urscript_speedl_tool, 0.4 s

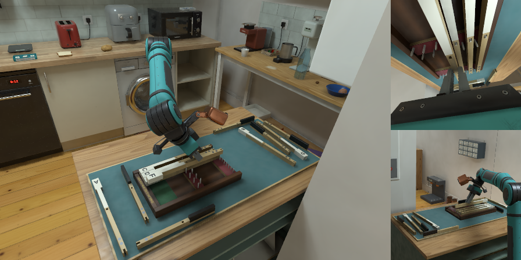R 31 537 648, 46 84 29, -53 0 85, 12. Camera 1520, 2 55 83, 100 -4 0

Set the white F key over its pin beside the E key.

speedl(in_tool([0.005, 0.001, 0.011, -0.01, 0.00, -0.02]), a=5)
rq_move(255)
